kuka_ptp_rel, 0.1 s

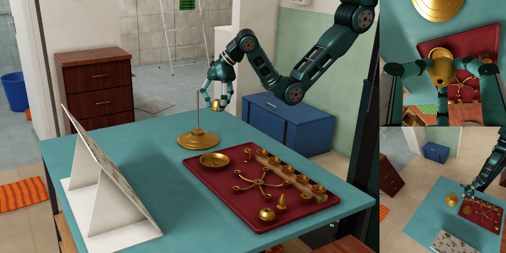R joints -13 38 106 -21 -103 -152, 580 85 200, 12 9 -99, -91 42 -7, 41, tips 0 -29 151, 24 14 152, -26 15 151. Torso joints 688. Base. Camera 809 1338 677, -9 -91 -40, -99 11 -1

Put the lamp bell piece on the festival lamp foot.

PTP_REL {A1 3.01, A2 2.01, A3 -1.48, A4 2.08, A5 -0.03, A6 -1.80}
GRIP(26.5)
